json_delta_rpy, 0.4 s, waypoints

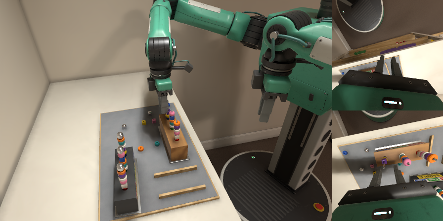R 569 -205 139, -1 1 -100, 33 95 1, 36. L 453 103 241, 1 -1 -100, 71 71 0, 20. Camera 906 372 587, -42 -70 -57, -84 54 -3

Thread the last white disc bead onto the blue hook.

{"right": {"position": {"x": 149.7, "y": 1.5, "z": -39.7}, "rotation": {"roll": 2.2, "pitch": 6.9, "yaw": -5.3}}, "left": {"position": {"x": 0.9, "y": 0.3, "z": -0.5}}}
